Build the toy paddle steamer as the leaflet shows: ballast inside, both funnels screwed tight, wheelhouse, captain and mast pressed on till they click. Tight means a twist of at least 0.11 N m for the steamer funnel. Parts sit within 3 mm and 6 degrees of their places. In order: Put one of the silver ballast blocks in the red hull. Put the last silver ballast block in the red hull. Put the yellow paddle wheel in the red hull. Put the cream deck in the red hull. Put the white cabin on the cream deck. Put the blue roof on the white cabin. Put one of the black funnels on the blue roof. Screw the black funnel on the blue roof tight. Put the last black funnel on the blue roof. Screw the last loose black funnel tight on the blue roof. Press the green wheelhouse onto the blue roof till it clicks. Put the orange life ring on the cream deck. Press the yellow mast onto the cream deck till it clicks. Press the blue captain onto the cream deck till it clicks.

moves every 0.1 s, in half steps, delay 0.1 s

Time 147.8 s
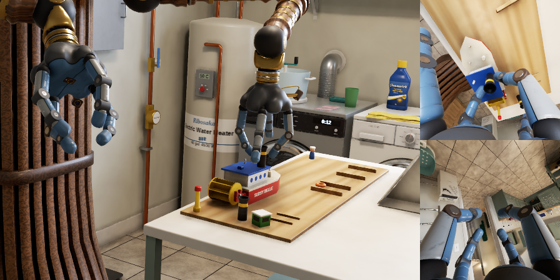C513 R452557502534567434565432465056t500462679i538500679m500538679r462500679e326494536 L541594642500600500599500488032t500526679i645500659m500474679r359500662e561486738

L498498504500408500500i501500499r498500498
L501498503500408500500e501506498
L501500503500408500500
L499498502500408500500e501508498
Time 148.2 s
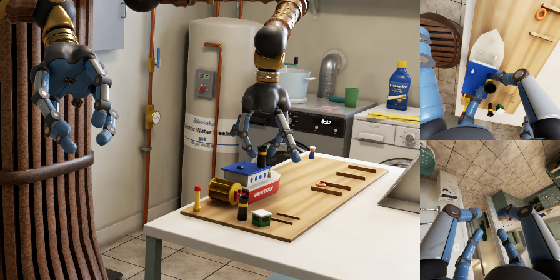C513 R452557502534567434565432465056t500462679i538500679m500538679r462500679e326494536 L541594642500600500583500556032t500526679i646500658m500474679r355500658e561487738

L499498502500406500500
L498498504500406500500e500508500
L498500504500408500500
L498500504500408500500e501506503
